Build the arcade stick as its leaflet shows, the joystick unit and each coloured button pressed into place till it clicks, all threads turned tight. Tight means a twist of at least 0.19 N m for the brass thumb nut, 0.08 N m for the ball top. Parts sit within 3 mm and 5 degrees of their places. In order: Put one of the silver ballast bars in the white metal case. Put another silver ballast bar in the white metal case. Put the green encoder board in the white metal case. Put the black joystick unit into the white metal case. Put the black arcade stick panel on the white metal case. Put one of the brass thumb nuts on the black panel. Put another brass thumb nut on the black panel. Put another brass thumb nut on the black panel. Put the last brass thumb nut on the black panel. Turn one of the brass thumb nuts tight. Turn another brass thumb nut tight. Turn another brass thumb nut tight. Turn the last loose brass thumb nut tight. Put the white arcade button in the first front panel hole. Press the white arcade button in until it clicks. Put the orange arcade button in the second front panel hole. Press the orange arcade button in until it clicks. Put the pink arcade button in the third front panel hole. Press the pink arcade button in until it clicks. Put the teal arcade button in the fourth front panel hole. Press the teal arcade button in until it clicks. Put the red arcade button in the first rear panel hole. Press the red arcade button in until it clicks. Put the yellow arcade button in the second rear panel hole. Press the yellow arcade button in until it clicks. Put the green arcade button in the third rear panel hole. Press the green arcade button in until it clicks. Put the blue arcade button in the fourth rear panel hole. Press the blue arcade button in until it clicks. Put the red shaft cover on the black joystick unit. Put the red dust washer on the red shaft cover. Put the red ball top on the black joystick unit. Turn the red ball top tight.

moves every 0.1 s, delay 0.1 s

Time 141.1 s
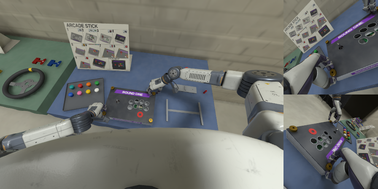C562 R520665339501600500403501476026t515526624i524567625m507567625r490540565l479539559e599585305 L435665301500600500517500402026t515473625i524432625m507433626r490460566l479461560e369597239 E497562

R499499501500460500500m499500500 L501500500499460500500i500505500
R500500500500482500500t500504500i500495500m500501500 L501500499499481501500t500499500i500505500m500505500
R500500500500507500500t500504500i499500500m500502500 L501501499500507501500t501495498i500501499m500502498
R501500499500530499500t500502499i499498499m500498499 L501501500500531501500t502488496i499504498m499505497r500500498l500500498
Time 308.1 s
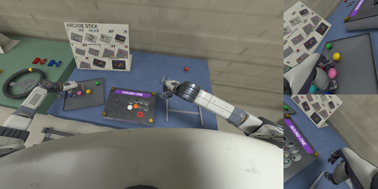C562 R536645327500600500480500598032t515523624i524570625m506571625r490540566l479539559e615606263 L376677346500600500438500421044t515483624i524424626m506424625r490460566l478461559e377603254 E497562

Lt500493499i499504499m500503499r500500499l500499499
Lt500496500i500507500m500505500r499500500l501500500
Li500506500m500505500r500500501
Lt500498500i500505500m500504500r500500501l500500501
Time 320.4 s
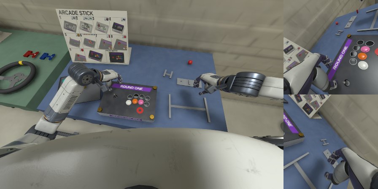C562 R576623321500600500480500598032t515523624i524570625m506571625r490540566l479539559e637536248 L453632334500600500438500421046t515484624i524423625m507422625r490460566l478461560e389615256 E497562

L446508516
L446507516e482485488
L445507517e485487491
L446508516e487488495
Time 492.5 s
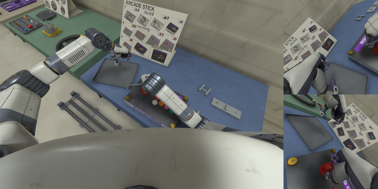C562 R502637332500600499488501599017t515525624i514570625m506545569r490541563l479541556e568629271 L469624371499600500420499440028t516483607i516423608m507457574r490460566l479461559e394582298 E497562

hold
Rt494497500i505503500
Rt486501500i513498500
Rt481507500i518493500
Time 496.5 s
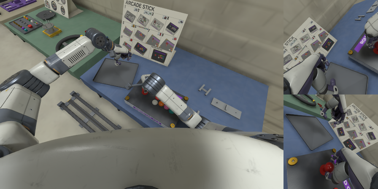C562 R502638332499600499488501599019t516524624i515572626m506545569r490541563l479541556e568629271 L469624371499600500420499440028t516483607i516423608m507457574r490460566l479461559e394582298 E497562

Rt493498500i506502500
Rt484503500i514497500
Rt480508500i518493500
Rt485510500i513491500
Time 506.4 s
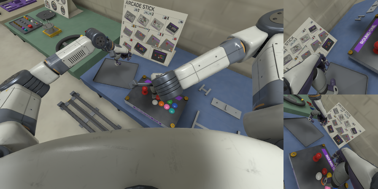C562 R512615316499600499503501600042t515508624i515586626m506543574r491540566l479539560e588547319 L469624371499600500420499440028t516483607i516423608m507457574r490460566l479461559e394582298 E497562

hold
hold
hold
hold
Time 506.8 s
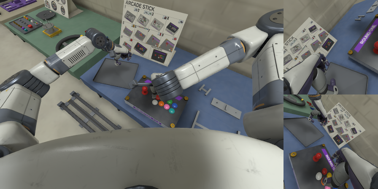C562 R512615316499600499503501600042t515508624i515586626m506543574r491540566l479539560e588547319 L469624371499600500420499440028t516483607i516423608m507457574r490460566l479461559e394582298 E497562

done
